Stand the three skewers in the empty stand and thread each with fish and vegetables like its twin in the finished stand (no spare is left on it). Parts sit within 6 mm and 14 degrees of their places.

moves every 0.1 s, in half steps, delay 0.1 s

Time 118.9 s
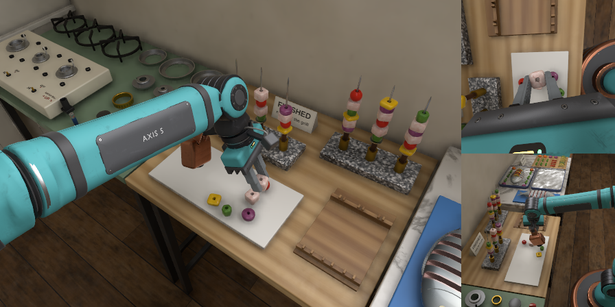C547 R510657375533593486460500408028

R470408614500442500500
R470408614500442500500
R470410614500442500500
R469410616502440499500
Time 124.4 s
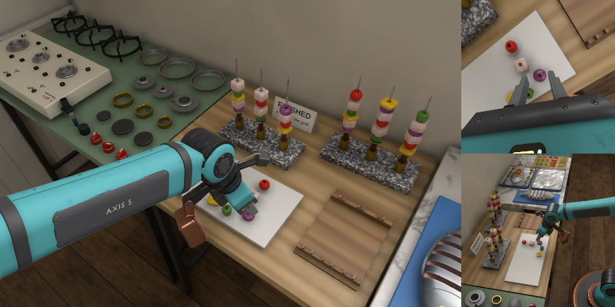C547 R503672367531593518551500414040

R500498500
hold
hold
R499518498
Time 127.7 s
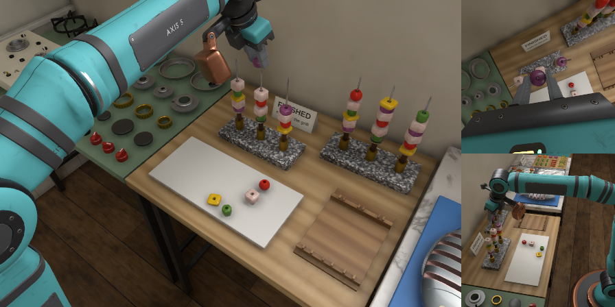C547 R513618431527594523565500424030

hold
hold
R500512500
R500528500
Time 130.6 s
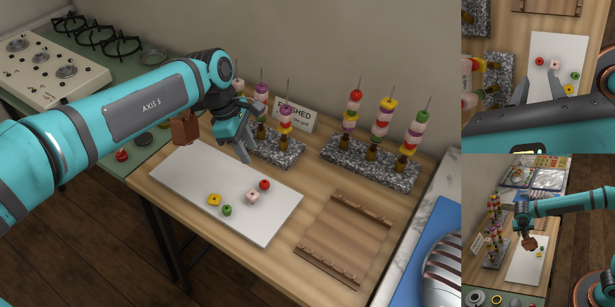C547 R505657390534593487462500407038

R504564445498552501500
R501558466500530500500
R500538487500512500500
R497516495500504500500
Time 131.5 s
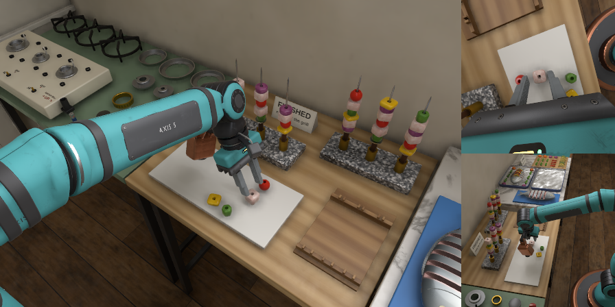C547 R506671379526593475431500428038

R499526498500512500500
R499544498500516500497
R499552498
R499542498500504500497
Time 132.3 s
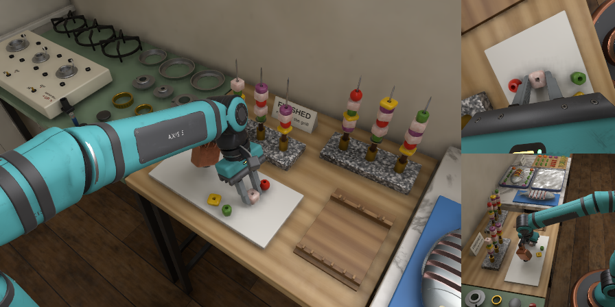C547 R506681379524593473426500433030

hold
R499498498500500500500
hold
hold
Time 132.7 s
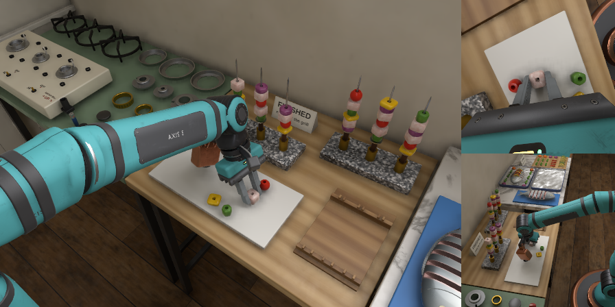C547 R506681379524593473426500433028

R500472500
R502440504500494500500
R509402518500476500500
R517380534500456500500
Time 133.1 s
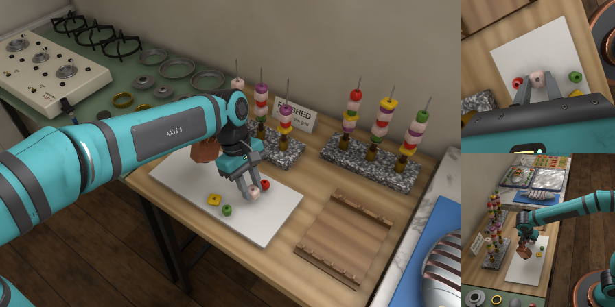C547 R506675379524593474427500432028

R527372554500434500500
R530374565499422498500
R532378569499416498500
R532378569501414497500
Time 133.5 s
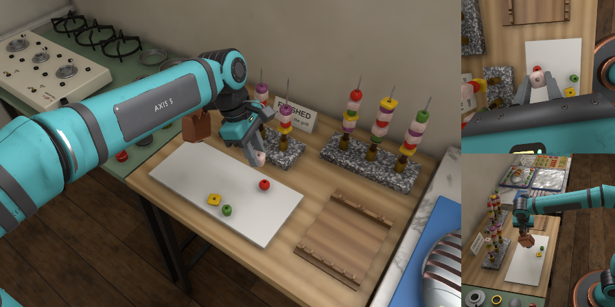C547 R511653389532593486460500408028

R534378568502414499500
R535378570502414499500
R535380570500414500500
R536384572499414498500
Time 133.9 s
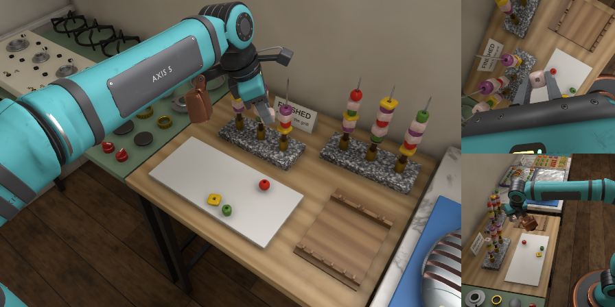C547 R517631402535594505513500401028

R541402573501418497500
R547428577502426499500
R548474565502448499500
R542508548500472500500
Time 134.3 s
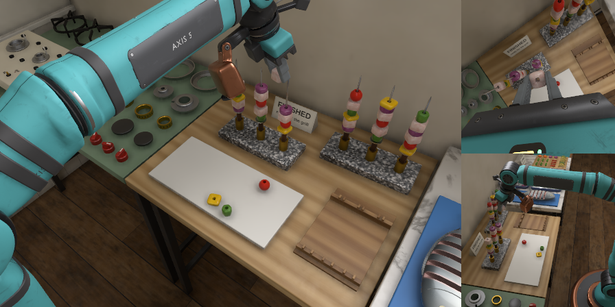C547 R524615415528594521559500419028

R524520526
R510510511
hold
R499498498502500499500
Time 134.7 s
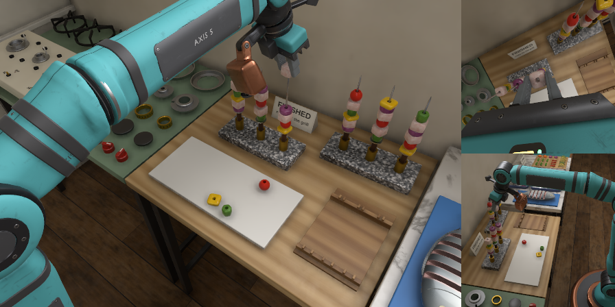C547 R529617420527594523565500424028

hold
hold
R498508496
R496520496
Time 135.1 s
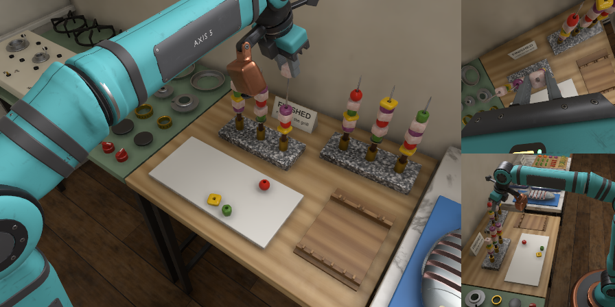C547 R529618420527593523565500424028

R496538496
R496552497
R499574498
R499590498
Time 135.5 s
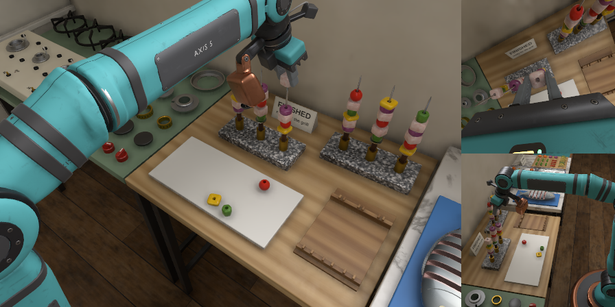C547 R529625420527593524565500424028

R499586498
R497568499
R497538499
R497518499500500500516
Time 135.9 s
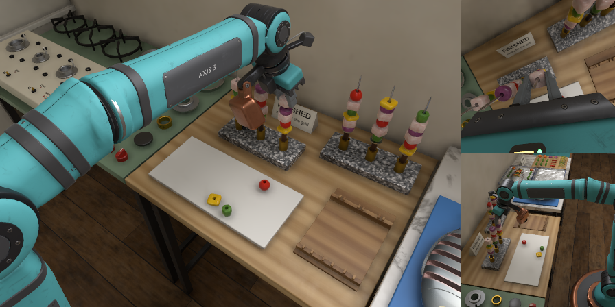C547 R529640420527593524565500424028

R498504496
R498500496
R499498498
hold
hold
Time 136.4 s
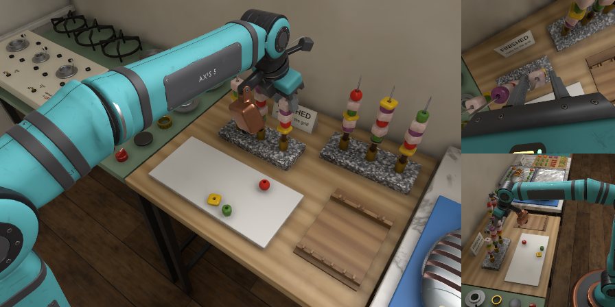C547 R529642420527593524565500424044

R479492481
R458490461
R436500429500504500500
R430526410500508500500
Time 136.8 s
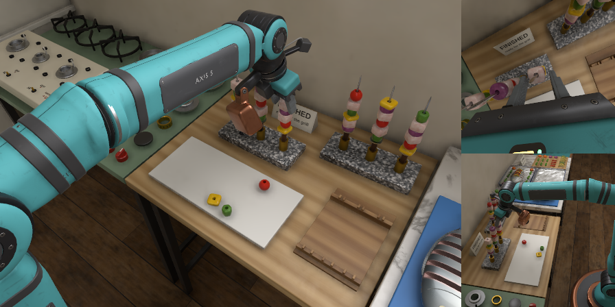C547 R526641417527593524565500424044

R443562399500514500500
R463592400500520500493
R479612405498522501500
R487614415498520501500
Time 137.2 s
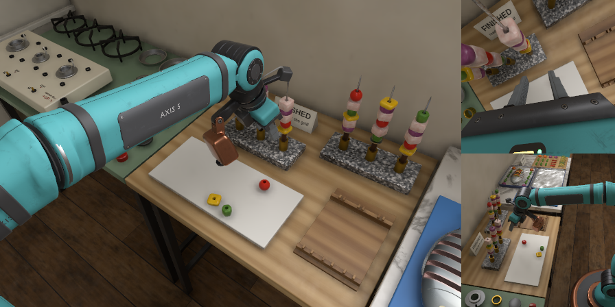C547 R516650400529593522559501419037

R489596438
R493574463500508500500
R497542486
hold
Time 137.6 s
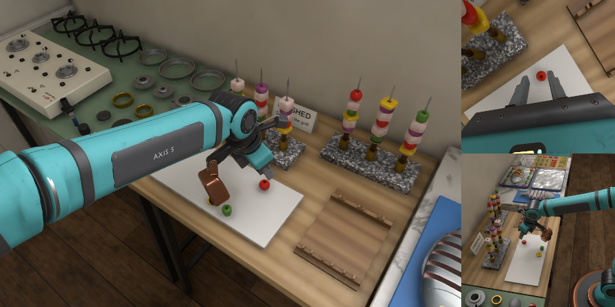C547 R514669389531593519551500414037

R499500498
hold
hold
hold
R497518499
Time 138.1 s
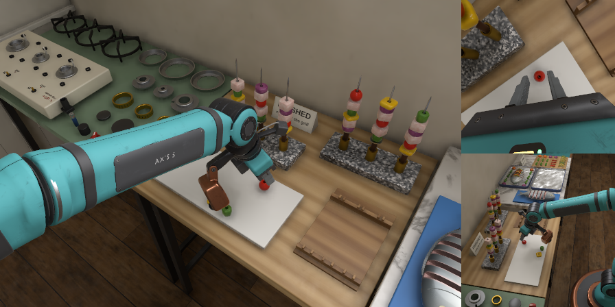C547 R514671388531593518550500414037

R497538499500500500497
R498552501
R500550500500498500497
R499532498
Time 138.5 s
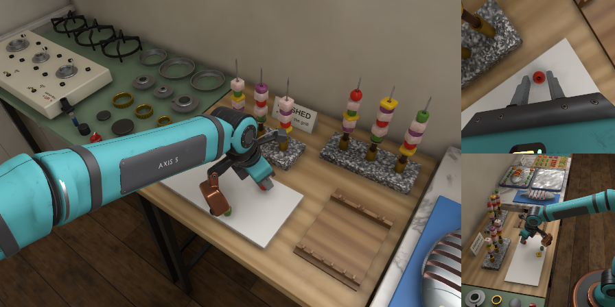C547 R514678388531593518550500414031

R499514498500500500497
hold
R499498498500500500497
hold
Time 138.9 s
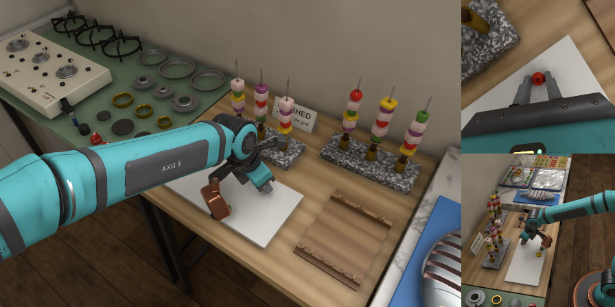C547 R514681388531593518551500414027

hold
hold
R497470499500500500497
R496440504500500500496
R487404524500498500509
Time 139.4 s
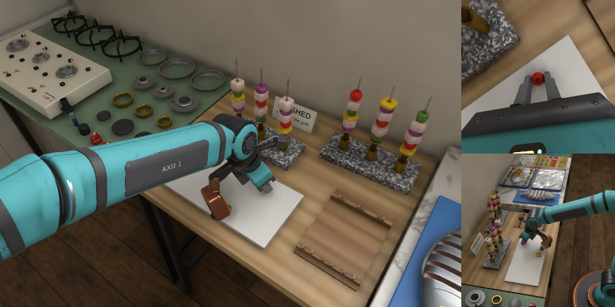C547 R514680388531593518551500414025

R479384548500496500509
R470376571500492500500
R464376585500490500500
R460380594500490500500
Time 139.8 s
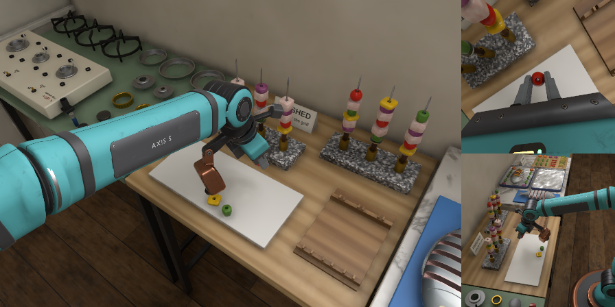C547 R511661395530593519553500415025

R459380597500490500500
R459380597502490499500
R461380596502490499500
R461380596502490499500
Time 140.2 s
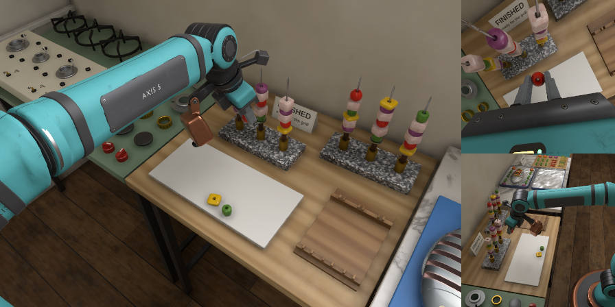C547 R504640412529593520558499418025

R461382597503490501500
R470398602503490501500
R483422605500490500500
R504468588
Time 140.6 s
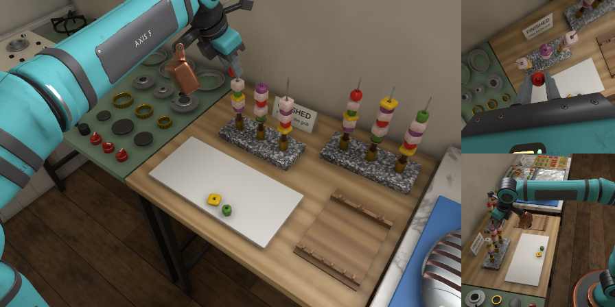C547 R497619430528593522562500422025

R517506561
R519518529
R511510508
R502500499
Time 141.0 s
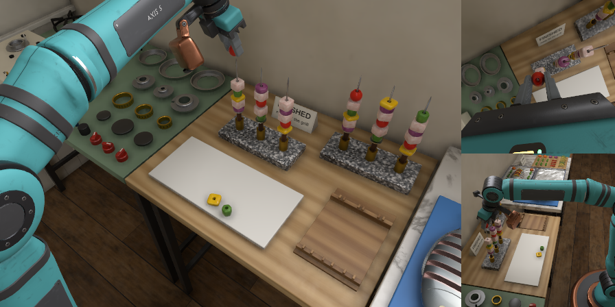C547 R499617443527594522565499424025

hold
hold
R502512499
R502526499
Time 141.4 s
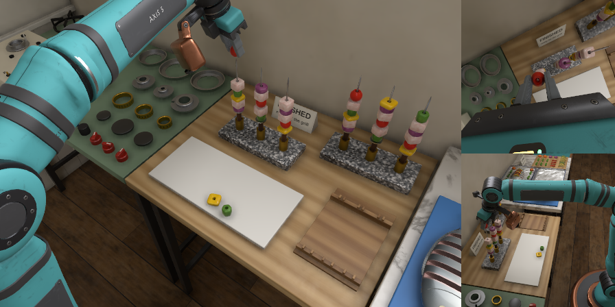C547 R499617443528593523565499424025

R502552499
R499570498
R499580498
R499572498
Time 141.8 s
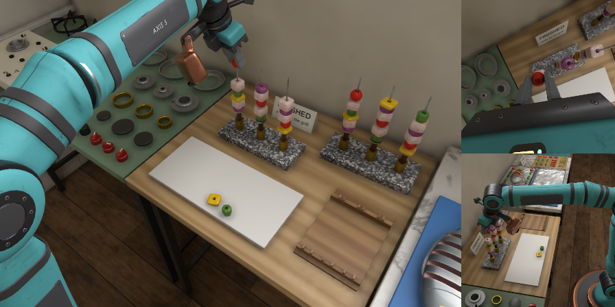C547 R499627443528593523565499424025

R499550498
R499524498501500502518
R498506496
hold
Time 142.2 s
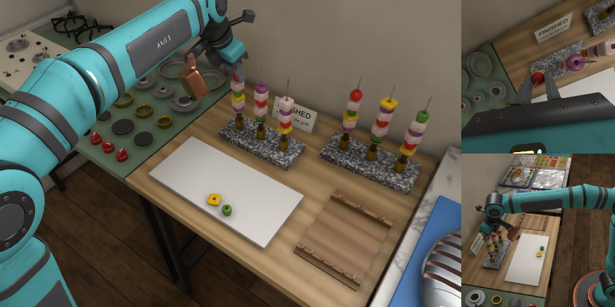C547 R499636443527593523565500424025

hold
hold
hold
hold
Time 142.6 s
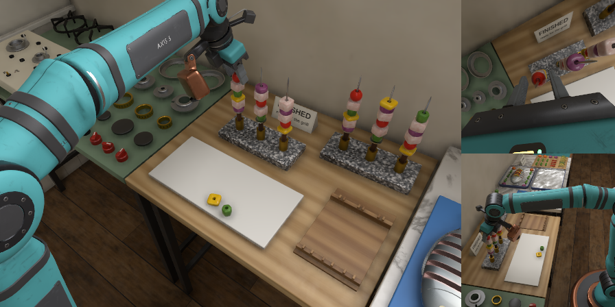C547 R499636443527594523565500424043

hold
R479492481
R460490460
R437494424502510499500
R433508397502526499500
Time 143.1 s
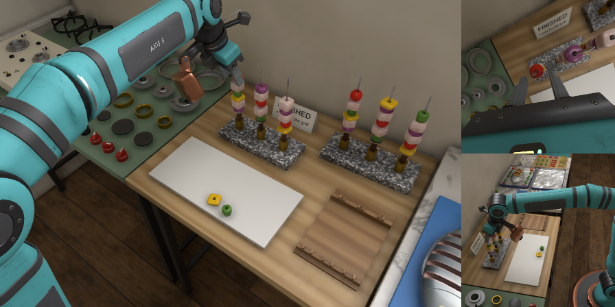C547 R495635439527593523564500424043

R445536376500544500500
R464560366498560501497
R481576364498568501500
R485578362498570501500
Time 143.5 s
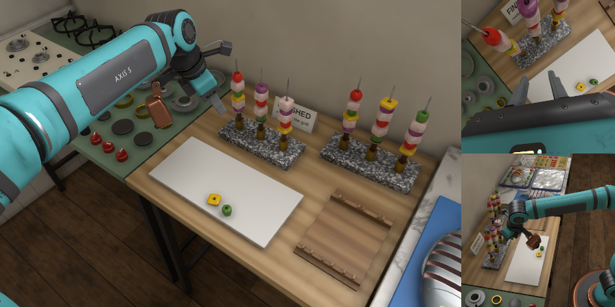C547 R486643417533593515540501408040

R484578360498570501500
R482576361498570501500
R484578369500568500500
R487576384500560500500
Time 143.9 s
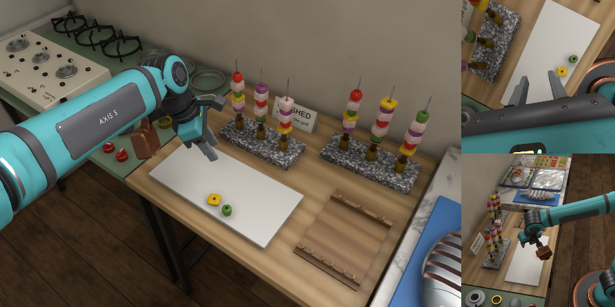C547 R484657393536593499497500400040

R490572418498542501500
R493562454498524501500
R496540484
R499518494
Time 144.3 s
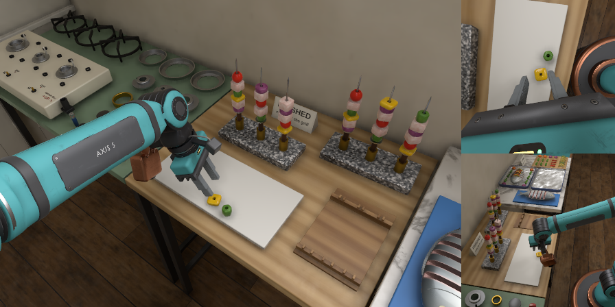C547 R482670379535593490473500404040

hold
R499498498
hold
R499502498
R499518498
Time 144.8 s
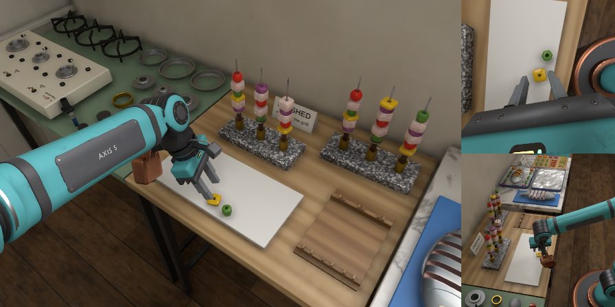C547 R482672379535593490472500404040

R499536498500498500497
R499550498
R499548498
R499532498500500500497
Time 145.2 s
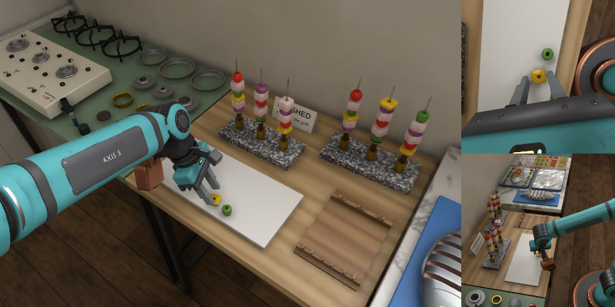C547 R482678379535593490473500404037

hold
R499500498503500501497
hold
R499498498500500500497
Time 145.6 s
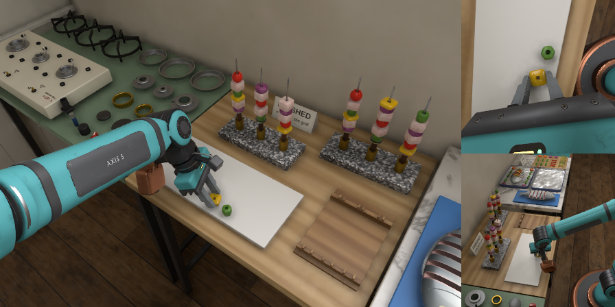C547 R482681379534593490473500404032

hold
hold
R500470500
R502440504502496499500
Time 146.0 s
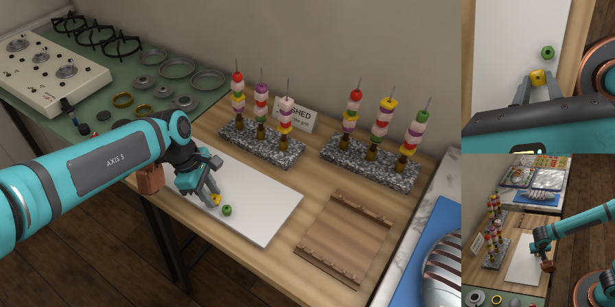C547 R482681379535593490473500404030

R509402522502484499500
R519382542500470500500
R531372567500454500500
R538372580500444500500
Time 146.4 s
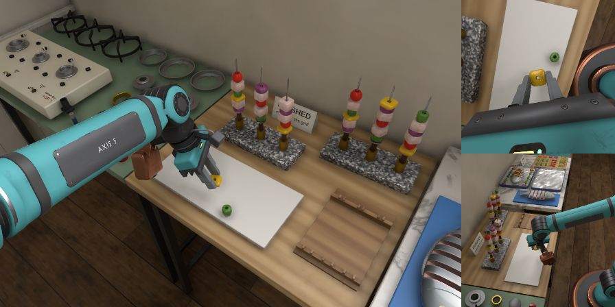C547 R484664384535593495485500401030

R539374588500440500500
R540374589500438500500
R541374591499438498500
R543374590501438497500
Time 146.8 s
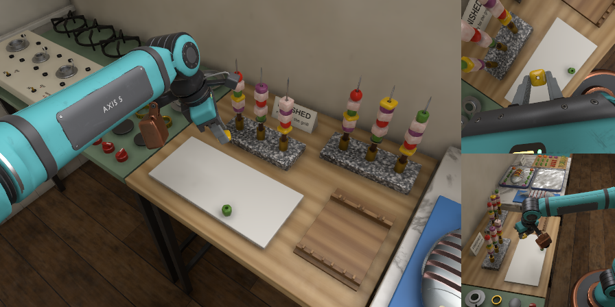C547 R491642399534594508522500402030

R544376592502438499500
R549384594502442499500
R567416598502454499500
R583452599501468497500
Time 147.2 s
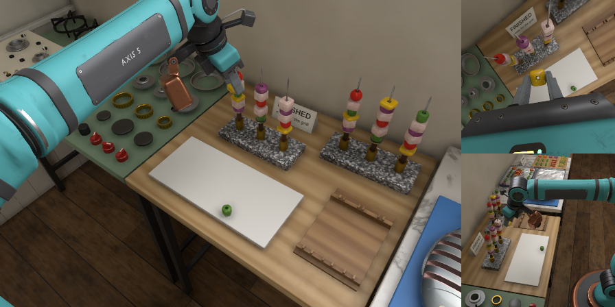C547 R499620416529594520556500417030

R580486585502482499500
R564502562
R536506531502498499500
hold
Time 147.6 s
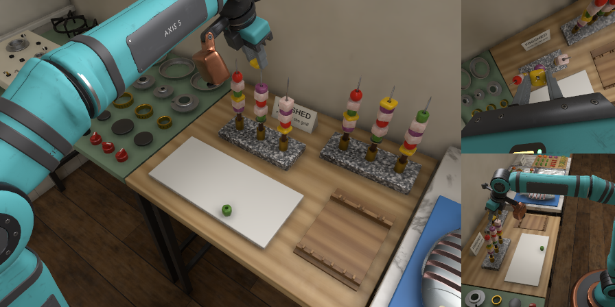C547 R513617430527594523565501424030

hold
R501498497
hold
hold
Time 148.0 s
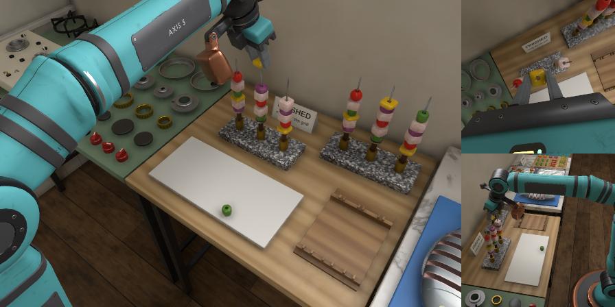C547 R514618431527593523565500424030

hold
R499508498
R499522498
R499542498
R499556498
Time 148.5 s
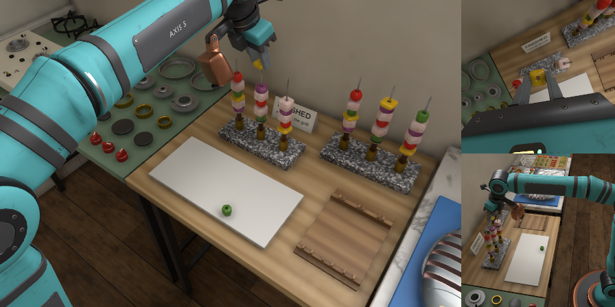C547 R514620431527593523565500424030

R498560496
R498558496
R498538496
R497520499500500500516
